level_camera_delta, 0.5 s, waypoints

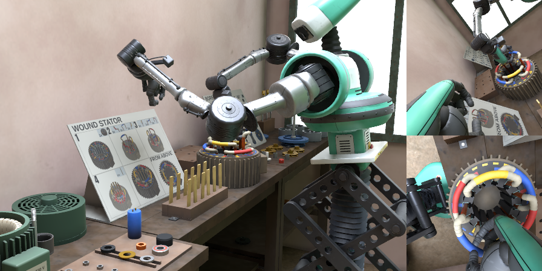R 176 320 1795, 88 44 18, -44 90 -4, 0, tips 17 35 106, 18 56 109, 7 45 62, -10 43 56, -22 42 51. L -138 189 1550, 8 96 28, -30 29 -91, 13, tips 18 -27 106, 17 -67 108, 6 -43 74, -10 -40 66, -22 -39 60. Base. Camera 1250, 0 18 98, 100 -1 0

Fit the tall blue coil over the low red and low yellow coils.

R500525499500500501501t500499500i500501500m500500500r500500500l501499500 L500499500500500500501t500500500i500500499m500500500r500500500l501500499
